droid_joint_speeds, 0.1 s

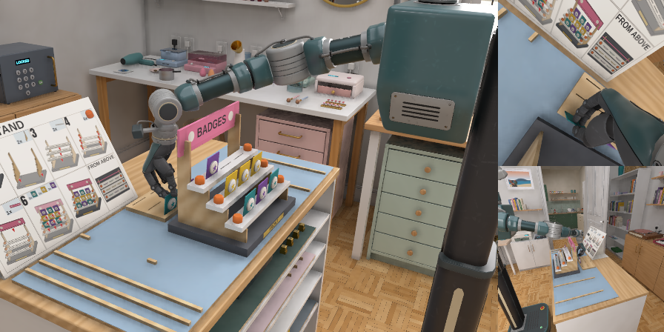R joints 74 0 -99 46 80 -70 49, 593 74 71, -54 0 -84, 84 -1 -54, 4, tips 15 36 124, 24 54 125, 7 56 125, -10 40 63, -21 39 57. Torso joints 813. Base. Camera -58 938 624, 41 -82 -40, -89 -46 4

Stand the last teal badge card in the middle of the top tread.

[0.00, 0.00, 0.00, 0.00, 0.00, 0.00, 0.00, 1.00, 0.001, 0.017, -0.007, -0.003, -0.010, 0.001, 0.000, 0.000, 0.000, 0.000, 0.000, 0.000, -0.002, 0.005, -0.011, 0.000, 0.000, 0.000, 0.00]
